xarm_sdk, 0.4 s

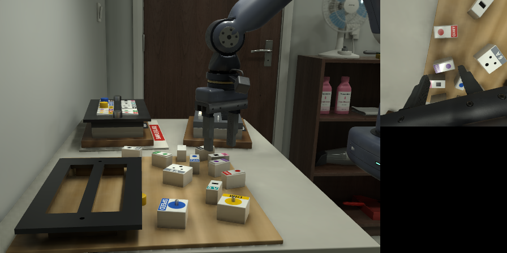R 510 22 80, 0 0 -100, 84 54 0, 56. Base. Camera 664 823 308, -11 -97 -23, -99 10 2
arm.set_servo_cartesian([509.8, 21.8, 79.6, 179.9, -0.1, 122.6])
arm.set_gripper_position(430)
base.move(0.0, 0.0, 0.0)

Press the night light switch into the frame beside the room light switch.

arm.set_servo_cartesian([510.3, 24.4, 44.8, 179.9, -0.1, 122.1])
base.move(-0.1, 0.1, 0.0)
